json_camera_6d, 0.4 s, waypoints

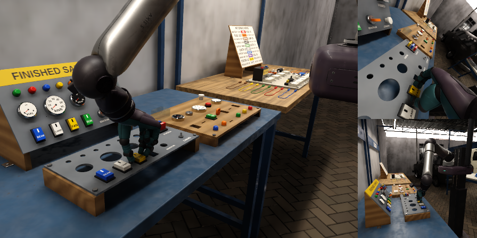R -99 83 663, -2 93 36, 58 -28 76, 26, tips 14 27 124, 23 68 125, 6 68 125, -10 42 57, -22 42 51. Base. Camera 335, 4 -94 -33
{"arm": {"position": [-0.099, 0.083, 0.663], "rotation": [-0.815, -0.223, 0.535, 0.579, -0.283, 0.765], "gripper": 0.026, "thumb": [0.014, 0.027, 0.124], "index": [0.023, 0.068, 0.125], "middle": [0.006, 0.068, 0.125], "ring": [-0.010, 0.042, 0.057], "little": [-0.022, 0.042, 0.051]}, "base": [0.000, 0.000, 0.000]}

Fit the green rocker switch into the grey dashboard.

{"arm": {"position": [-0.068, 0.033, 0.698], "rotation": [-0.815, -0.224, 0.535, 0.579, -0.282, 0.765], "gripper": 0.030, "thumb": [0.014, 0.024, 0.124], "index": [0.023, 0.069, 0.125], "middle": [0.006, 0.069, 0.125], "ring": [-0.010, 0.041, 0.064], "little": [-0.021, 0.040, 0.057]}, "base": [0.000, 0.000, 0.000]}
